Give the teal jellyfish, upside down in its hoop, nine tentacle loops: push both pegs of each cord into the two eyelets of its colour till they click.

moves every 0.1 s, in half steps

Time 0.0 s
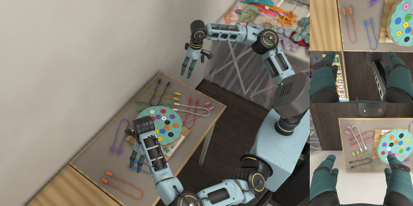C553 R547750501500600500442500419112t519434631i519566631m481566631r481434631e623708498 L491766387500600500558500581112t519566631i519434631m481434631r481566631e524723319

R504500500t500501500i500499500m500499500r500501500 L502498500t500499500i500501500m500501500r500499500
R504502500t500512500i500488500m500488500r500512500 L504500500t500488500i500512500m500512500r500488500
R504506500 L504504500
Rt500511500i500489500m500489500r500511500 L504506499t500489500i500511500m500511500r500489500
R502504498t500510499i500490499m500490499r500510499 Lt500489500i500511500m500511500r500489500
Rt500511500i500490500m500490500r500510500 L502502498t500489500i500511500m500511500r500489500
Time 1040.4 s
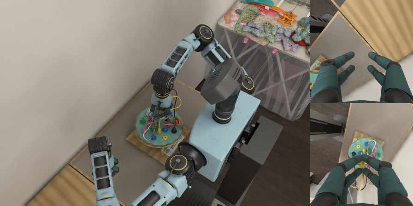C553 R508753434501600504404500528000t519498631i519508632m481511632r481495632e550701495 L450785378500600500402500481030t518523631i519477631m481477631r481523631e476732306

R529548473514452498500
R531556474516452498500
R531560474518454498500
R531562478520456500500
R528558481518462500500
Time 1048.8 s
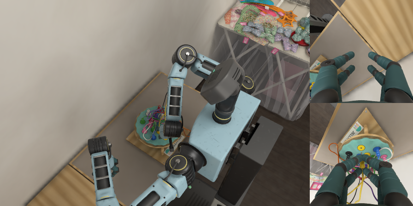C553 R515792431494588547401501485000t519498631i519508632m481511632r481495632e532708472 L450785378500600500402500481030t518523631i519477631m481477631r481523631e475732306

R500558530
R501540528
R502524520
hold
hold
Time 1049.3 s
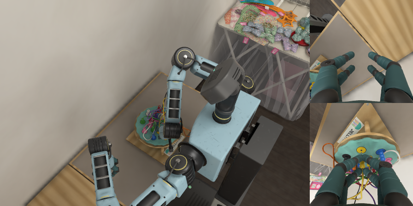C553 R514800436493587549401500484000t519498631i519508632m481511632r481495632e531711472 L450785378500600500402500481030t518523631i519477631m481477631r481523631e476732306

hold
hold
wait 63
R502504500
R502508500
R502512500
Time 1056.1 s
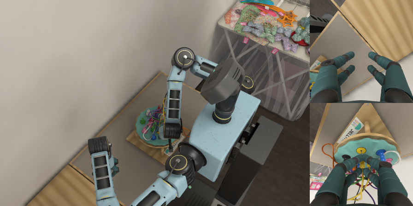C553 R514801436493587549401500484000t519498631i519508632m481511632r481495632e531711472 L450785378500600500402500481030t518523631i519477631m481477631r481523631e476732306

R502512502
R502510500
R504508499
R504506499
hold
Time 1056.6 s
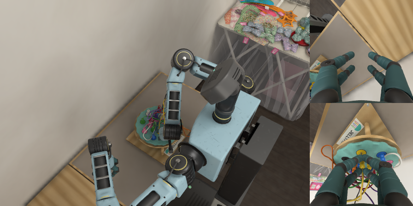C553 R514803436493587549401500484000t519498631i519508632m481511632r481495632e530712471 L450785378500600500402500481030t518523631i519477631m481477631r481523631e476732306

hold
hold
hold
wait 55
R505498495488500499500t500520488i500469480m500470483r500529481
R507496489474500497500t500517491i500474485m500475487r500525485
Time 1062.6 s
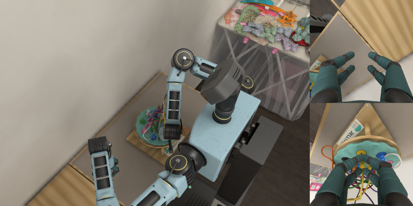C553 R514803435493588547401500484000t519498631i519508632m481511632r481495632e530712472 L450785378500600500402500481030t518523631i519477631m481477631r481523631e476732306

R508494483464500496500t500514493i500477488m500479490r500521489
R510494481458500495500t500512494i500480490m500482492r500518491
R508494487456500495500t500511495i500482492m500484493r500516492
R505494493458500495500t500511495i500484492m500485494r500515493
R504496499468500496500t500508497i500488495m500489496r500511495
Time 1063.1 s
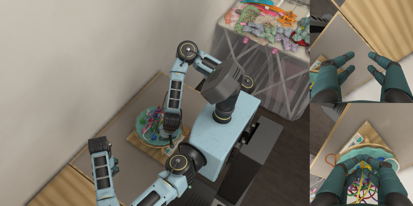C553 R515801432496597523401500484000t519498632i519508633m481511632r481494632e536713484 L450785378500600500402500481030t518523631i519477631m481477631r481523631e476732306

Rt500508496
Ri500487494
hold
hold
hold
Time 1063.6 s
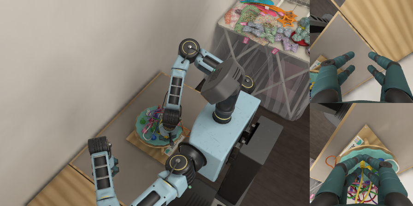C553 R516801432497598517401499485000t519497632i519508633m481511632r481494632e538714488 L450785378500600500402500481030t518523631i519477631m481477631r481523631e476732306

hold
hold
hold
hold
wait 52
R502508498492500499500
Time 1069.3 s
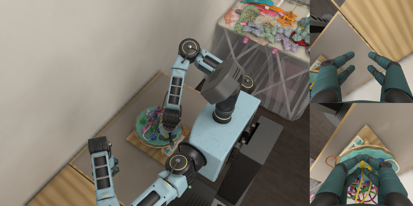C553 R516801432497598517401499485000t519497632i519508633m481511632r481494632e538714488 L450785378500600500402500481030t518523631i519477631m481477631r481523631e476732306

R502516496486500496500
R504528497486500496500
R504534497
R504534497
hold
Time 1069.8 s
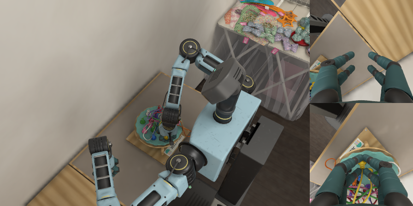C553 R516803431497599513401499485000t519497632i519508633m481511631r481494631e539716490 L450785378500600500402500481030t518523631i519477631m481477631r481523631e476731306

R502518498m500489497
R504506502r500511496
R504502502
hold
hold
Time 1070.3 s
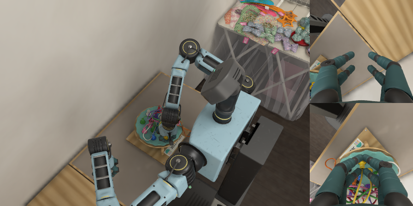C553 R515802431498599512401500485000t519497632i519508633m481511631r481493631e539716490 L450785378500600500402500481030t518523631i519477631m481477631r481523631e475732306

hold
hold
hold
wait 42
R504502502
R504498502t500504497i500491495m500493497r500508496
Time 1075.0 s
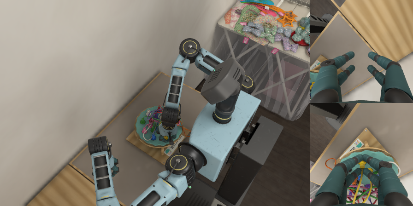C553 R516802431498599512401500484000t519497632i519508633m481510631r481493632e539716491 L450785378500600500402500481030t518523631i519477631m481477631r481523631e476732306

R504496502t500495499i500499498m500499499r500499499
R504494500t500489499i500506498m500504500r500493499
R502494500t500489499i500507499m500505500r500492499
Rt500492500m500505501r500492500
R502496500m500503500r500496500
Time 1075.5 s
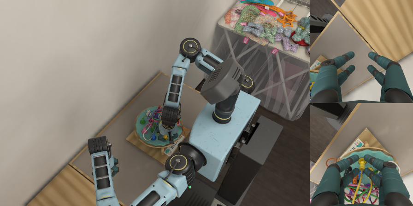C553 R516801431498599511401500485011t519486631i519514631m481514631r481486631e540715491 L450785378500600500402500481030t518523631i519477631m481477631r481523631e476732306

Rm500501500
hold
hold
R504498502494500499500
R503498506490500499500t500505500i500495500m500495500r500505500
R503498506490500499500
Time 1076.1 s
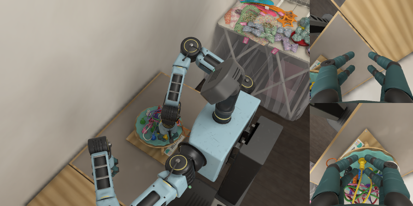C553 R516801432499600509401500484013t519486631i519515631m481515631r481485631e541716493 L450785378500600500402500481030t518523631i519477631m481477631r481523631e476732306

Rt500505500m500495500
Rt500505500i500495500m500495500r500505500
R502500500498500502500t500505500i500495500m500495500r500505500
Rt500505500i500495500m500495500r500505500
Rt500505500i500495500m500494500r500505500
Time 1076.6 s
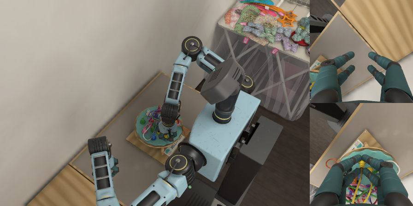C553 R516801432498600506401499485000t519494631i519508631m481509632r481491632e542716494 L450785378500600500402500481030t518523631i519477631m481477631r481523631e476732306

R502500500500500500500t500506500i500495500m500493500r500506500
Ri500494499m500497499r500502499
Rt500505499i500492499
R502504500t500511494i500483492m500482491r500518492
R502510500498500500500t500522486i500467478m500466478r500534479
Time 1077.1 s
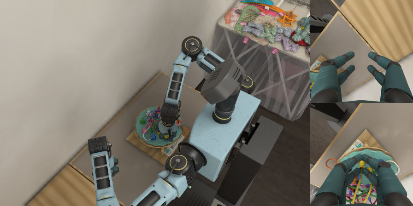C553 R515801432499600506401500485000t519496632i519507633m481509632r481491632e542716494 L450785378500600500402500481030t518523631i519477631m481477631r481523631e476732306

R502516498t500532476i500456460m500454461r500545462
R502528498t500533473i500454454m500452455r500547456
R502536496t500532474i500454455r500547456
R502536498
Rt500531475
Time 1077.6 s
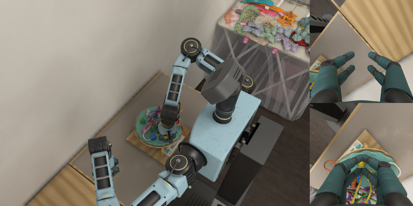C553 R515803432498600506401499485000t519498631i519507633m481508632r481492632e541717494 L450785378500600500402500481030t518523631i519477631m481477631r481523631e476731306

R504514500t500531476i500454456m500453457r500546458
R504502500t500528480i500457463m500456464r500543465
R504498502t500525483i500460468m500459469r500540470
Rt500526482i500460467m500458468r500541469
Rt500527481i500459465m500458466r500542467
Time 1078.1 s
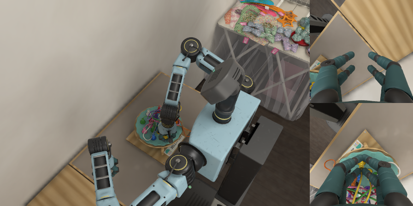C553 R515802432498600506401499485000t519498631i519507633m481508632r481492632e542717494 L450785378500600500402500481030t518523631i519477631m481477631r481523631e475732306

Ri500458464m500457465r500543466
Rt500528480i500457463m500456464r500543465
Rt500528479i500457461m500455462r500544463
Rt500529478i500456460m500455461r500544462
Ri500455459m500454460r500545461
Rt500530477i500455458m500454459r500546460
Rt500530476i500454456m500453457r500546458
Rt500531476i500454455m500453456r500547457
Rt500531475m500452455r500547456
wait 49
R504500500t500528479i500456460m500455461r500544462
R504496500t500513490i500473480m500472481r500528481
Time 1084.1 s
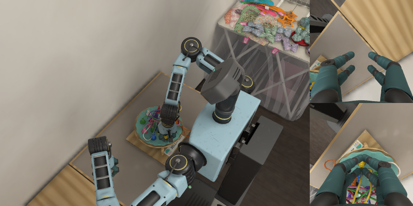C553 R515802432499600505401499484000t519498630i519507633m481508632r481492632e542717494 L450785378500600500402500481030t518523631i519477631m481477631r481523631e476732306

R504494500t500494499i500498495m500497496r500503496
R504490499t500487501i500508499m500507499r500493500
R505480491m500508499r500492499
R507466479m500508500r500492500
R508452465i500504500m500504500r500496500
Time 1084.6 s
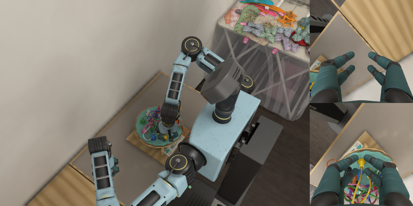C553 R515799430499600505401500485012t519485631i519514631m481516631r481485631e542716494 L450785378500600500402500481030t518523631i519477631m481477631r481523631e476732306

R512438453i500502500m500501500r500499500e489470474
R513426443m500499500e488462468
R514418437r500501500e487460462
R514418437e487464462
R513424443e487472462
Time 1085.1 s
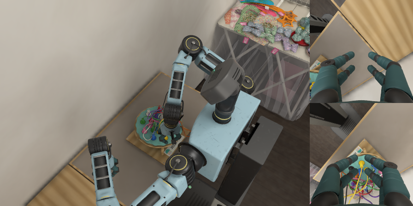C553 R517784419498600505401499485013t519485631i519515631m481515631r481485631e540709487 L450785378500600500402500481030t518523631i519477631m481477631r481523631e476732306

R511446459e491480473
Re496488485
hold
hold
R502498500
hold
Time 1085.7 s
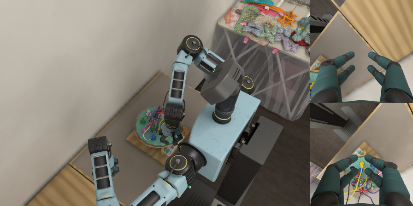C553 R518779415499600505401500485013t519485631i519515631m481515631r481485631e539707484 L450785378500600500402500481030t518523631i519477631m481477631r481523631e475732306

R502496498t500494500i500506500m500505500r500494500
R505480489t500482500i500518500m500517500r500482500
R507458479t500471500i500529500m500529500r500471500
R508434467t500464500i500537500m500537500r500463500
R509422459t500472499i500530499m500530499r500470499
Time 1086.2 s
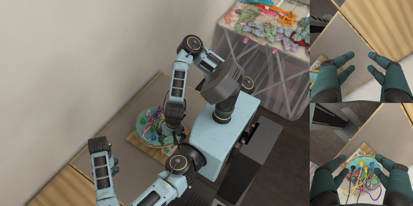C553 R518773412499600505401500485076t519452632i519545632m481545632r481455632e538705482 L450785378500600500402500481030t518523631i519477631m481477631r481523631e476732306

R509424461i500519499m500519499r500481499
R510438467t500494499
R509460479
hold
R504490497
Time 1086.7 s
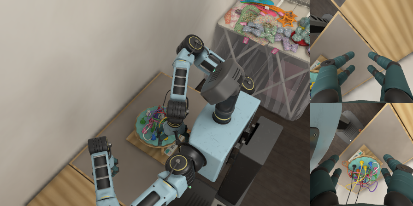C553 R519763406499600505401500485099t519442631i519557631m481557631r481442631e538701478 L450785378500600500402500481030t518523631i519477631m481477631r481523631e475732306

hold
R502498500
hold
hold
hold
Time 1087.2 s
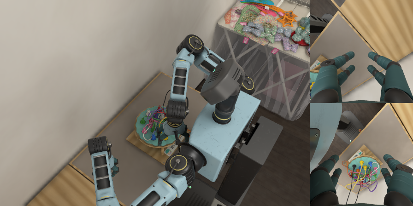C553 R519763406499600505401500485099t519442631i519557631m481557631r481442631e538701478 L450785378500600500402500481030t518523631i519477631m481477631r481523631e475732306

hold
hold
hold
hold
hold
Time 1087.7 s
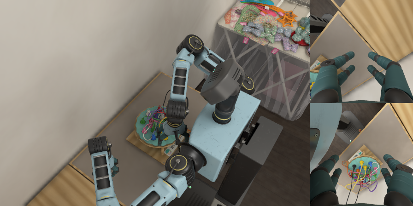C553 R519763406499600505401500485099t519442631i519557631m481557631r481442631e538701478 L450785378500600500402500481030t518523631i519477631m481477631r481523631e475732306

done
